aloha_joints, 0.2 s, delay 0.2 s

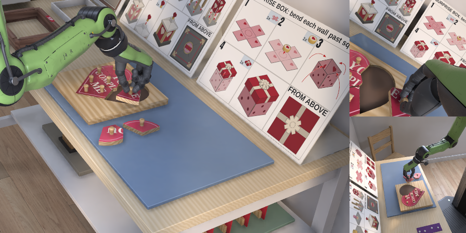R joints -8 16 108 -65 31, 445 -267 89, 2 4 -100, 92 -39 1, 4, tips 15 36 124, 24 56 126, 7 54 125, -10 41 61. Torso joints 831. Base. Camera -519 -1012 795, 71 45 -54, 58 -81 9
[-0.139, 0.280, 1.876, -1.133, 0.538, 0.05, 0.015, 0.036, 0.124, 0.024, 0.056, 0.126, 0.007, 0.054, 0.125, -0.010, 0.041, 0.061, 0.831, 0.000, 0.000, 0.000]

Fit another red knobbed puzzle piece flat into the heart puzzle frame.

[-0.116, 0.234, 1.866, -1.136, 0.476, 0.00, 0.015, 0.040, 0.123, 0.023, 0.054, 0.125, 0.007, 0.052, 0.124, -0.010, 0.041, 0.060, 0.831, 0.000, 0.000, 0.000]
